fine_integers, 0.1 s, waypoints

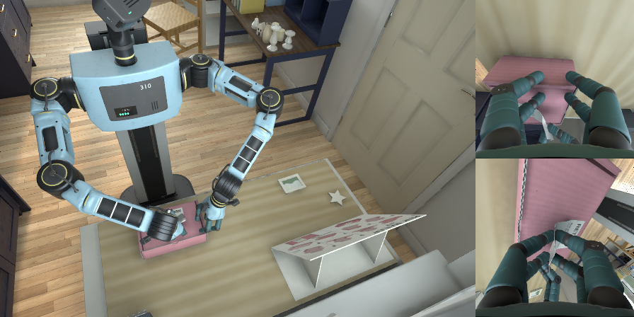R 451 3 125, -43 16 -89, -89 -26 38, 0, tips 18 -5 130, 19 6 130, -19 -1 125, -19 -15 129. L 466 109 88, -2 -36 -93, 100 -1 -1, 30, tips 19 23 131, 19 -23 131, -19 -23 131, -19 23 131. Base. Camera 931 -46 1051, -56 31 -77, 40 91 8
45055,319,12471,22869,-18106,-6803,0,1834,-478,13003,1857,586,12991,-1857,-107,12529,-1857,-1471,12911,46561,10911,8825,20381,20201,-3914,2961,1874,2281,13106,1857,-2300,13123,-1857,-2253,13073,-1857,2316,13108,0,0,0

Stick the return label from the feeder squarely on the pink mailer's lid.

45333,323,11955,22890,-18138,-6759,11,1834,522,12603,1857,-1114,12091,-1857,-107,12629,-1857,-1371,12911,46711,11018,8104,20436,20261,-3614,2984,1874,2260,13036,1857,-2334,13131,-1857,-1821,13099,-1857,2287,13112,-4,4,5
